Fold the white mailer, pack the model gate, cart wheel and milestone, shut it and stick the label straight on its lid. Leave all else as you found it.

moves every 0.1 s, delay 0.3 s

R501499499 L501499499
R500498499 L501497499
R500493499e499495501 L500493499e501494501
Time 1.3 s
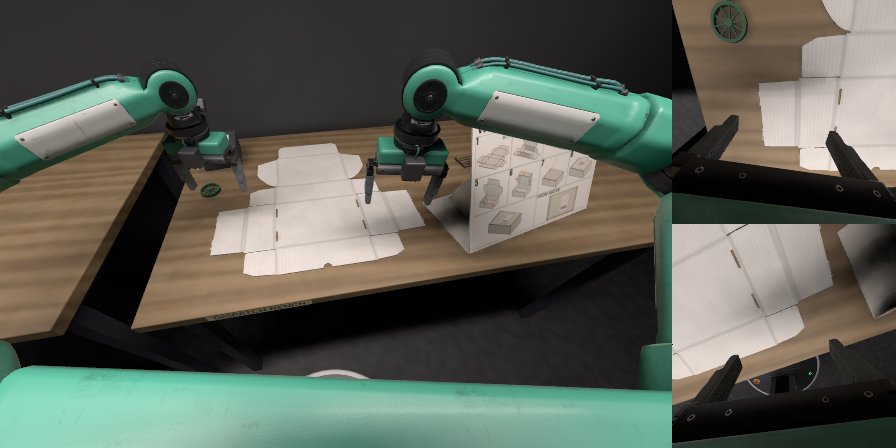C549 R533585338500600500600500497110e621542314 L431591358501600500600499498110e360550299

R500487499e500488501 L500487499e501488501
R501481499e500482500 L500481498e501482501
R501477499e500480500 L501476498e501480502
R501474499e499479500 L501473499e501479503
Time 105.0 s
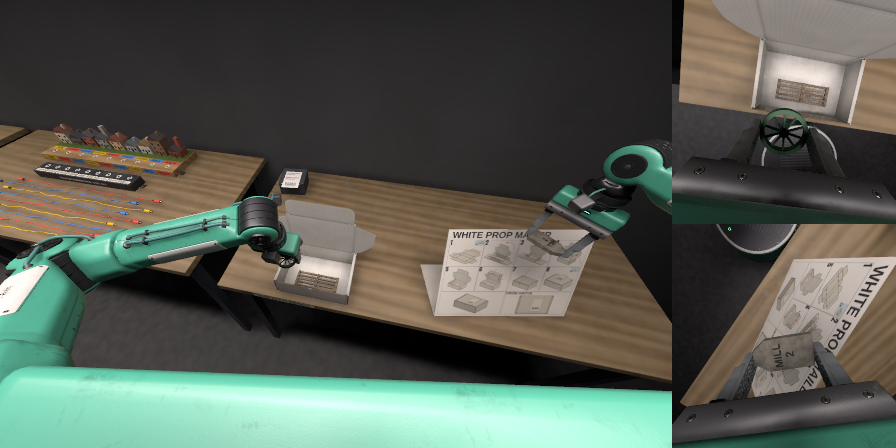C549 R626613332491599494440500580070e662563247 L467636337505597523598500479057e374595303

hold
R477503501501513501500 L502514510
R455506502501527502500 L505528519
R446509504501532502500 L506535524
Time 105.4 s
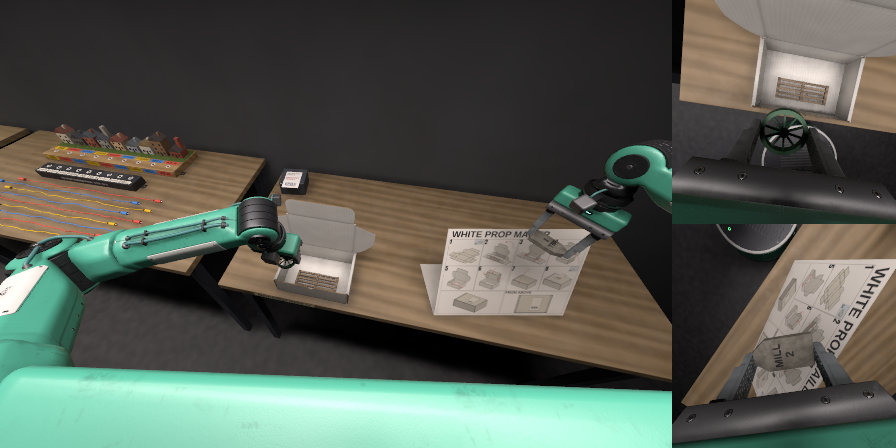C549 R626613332491599494440500580070e662563248 L467636337505597524598500479057e374595304

R446509505501532502500 L507536525
R446509504501532502500 L507536525
R446509503501532503500 L507535524
R446510503501533503500 L507534524e516510506
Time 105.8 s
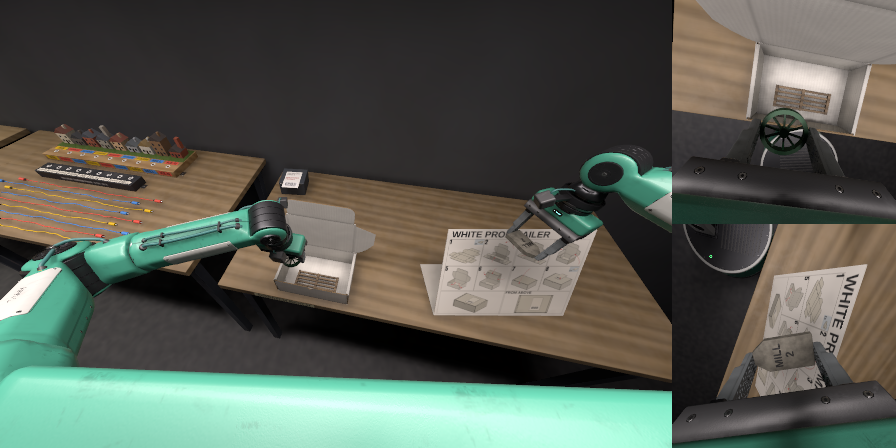C549 R608616334488599499474497596070e660568255 L470648346505597523598500479057e379601305

R447511503501533502500 L506532523
R448515504502533502500e484520533 L504520515
R450520504502533502500e481524533 L501507504500500500500
R453525503501533503500
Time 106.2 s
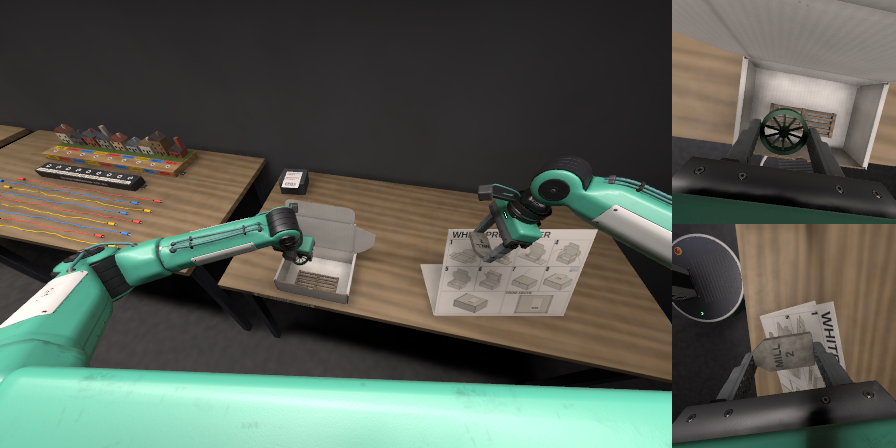C549 R589620335486599506515496599070e657573263 L473661355505597523598500479057e384604306

R456530502501533503500
R458532502501533502500
R458532502502532502500
R458532503502532502500
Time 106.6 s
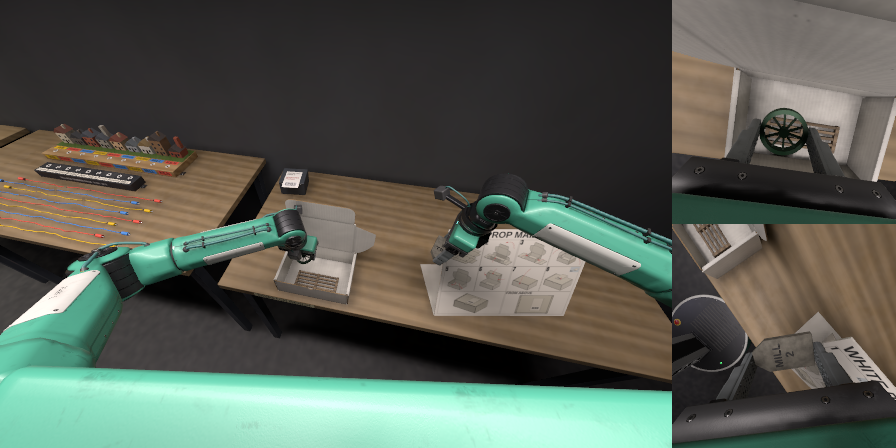C549 R568629337489598515560495580070e649584276 L474666359505597523598500479057e387606307

R457532503501532502500
R458532502501532502500
R458531502502532502500
R459531502502532502500
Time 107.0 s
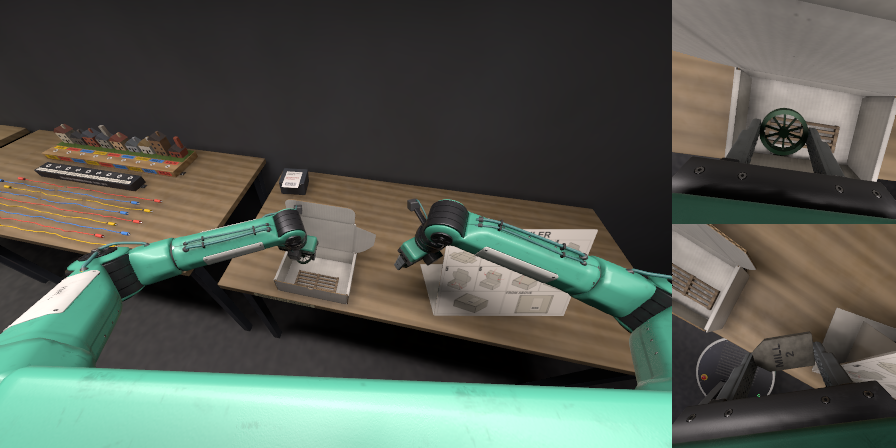C549 R550643339494598521590496543070e636600287 L474666359505597523598500479057e387606307

R462529502502530502500e454531508
R475519500501519501500e470518505
hold
R500499499500501501500
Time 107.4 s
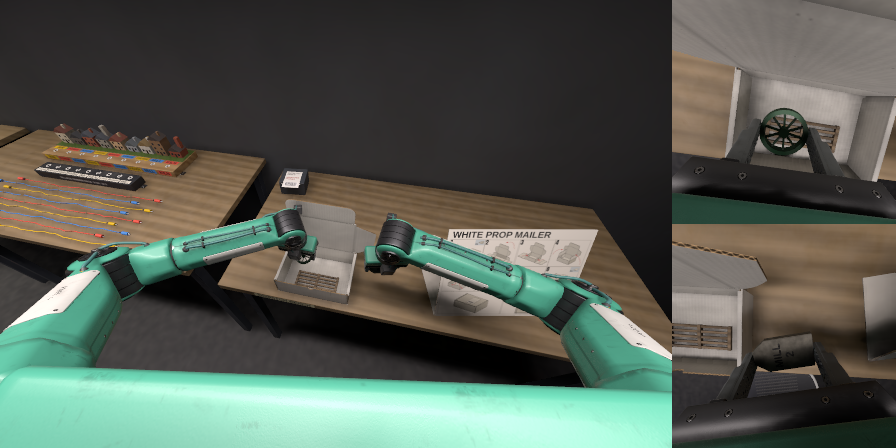C549 R532658340502597523600499496070e616617293 L474666359505597523598500479057e387606306

L501499499
hold
hold
R501499500 L500499500
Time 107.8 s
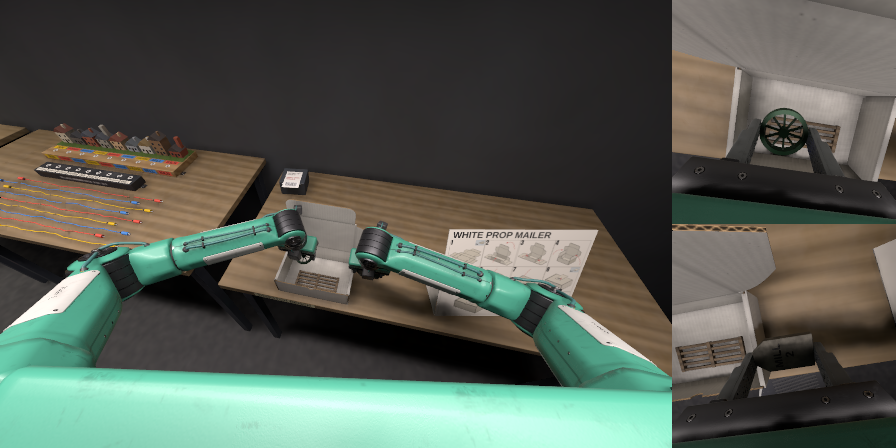C549 R526663341505597523598500479070e608621294 L474666359505597523598500479057e387606306

R502499500 L501499500
hold
R501499499
hold
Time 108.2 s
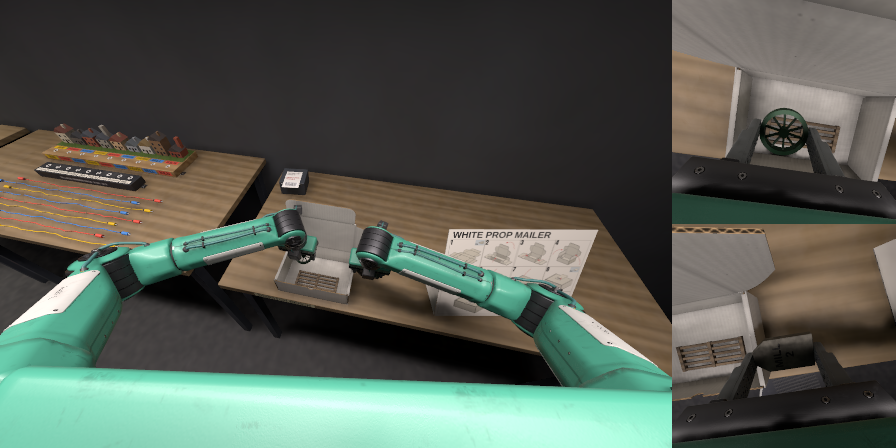C549 R526663341505597523598500479070e609621294 L474667359505597523598500479057e387606306

hold
L501519505
L502539512
L502548514
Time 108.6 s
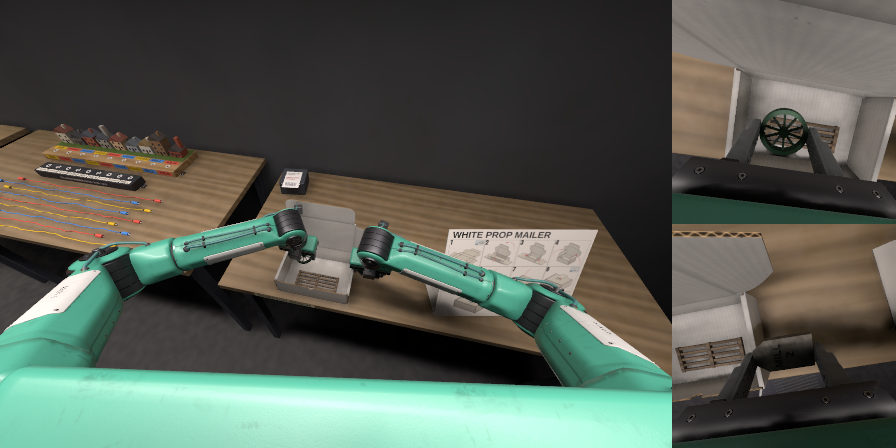C549 R526663341505597523598500479070e609621294 L474667359505597523598500479057e387606307

L502544514
L502538510e515512500
L501528506e512508501
L501515502
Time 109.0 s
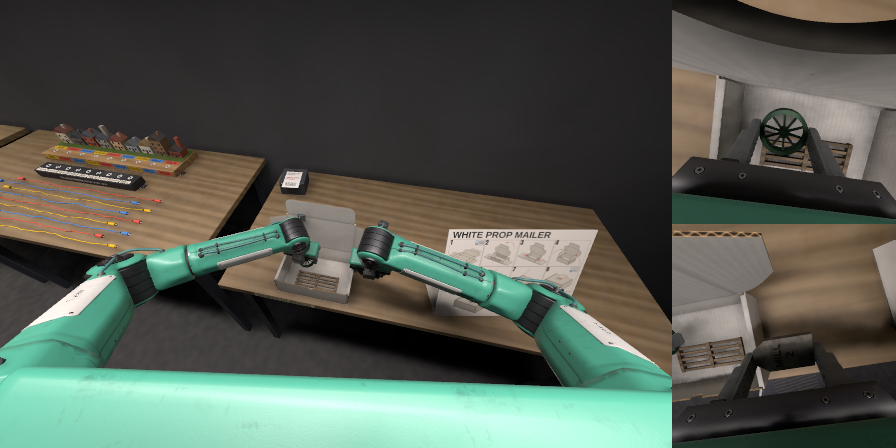C549 R526663341505597523598500479070e609621294 L475682364505597523598500479057e391611306

L500504500500500500511
L500499499
hold
hold
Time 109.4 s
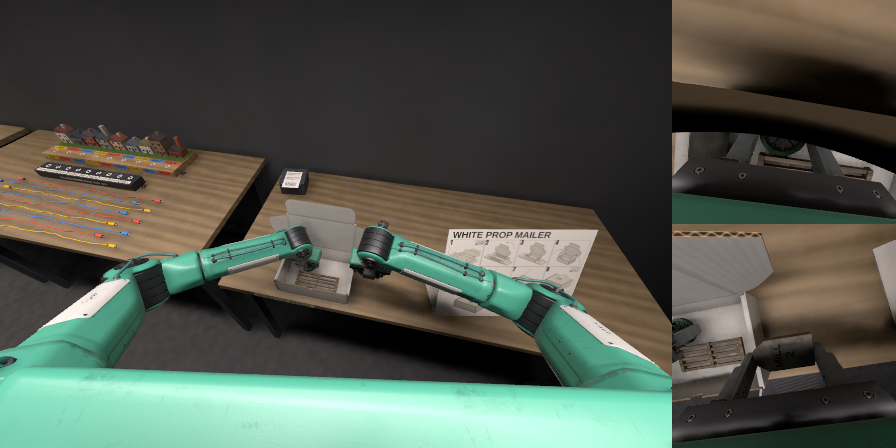C549 R526663341505597523598500479070e609621294 L475693367505597523598500479057e396615306

L500496498
L499478495
L498459491
L496451487
R497500500 L493453484500500500500e482482502
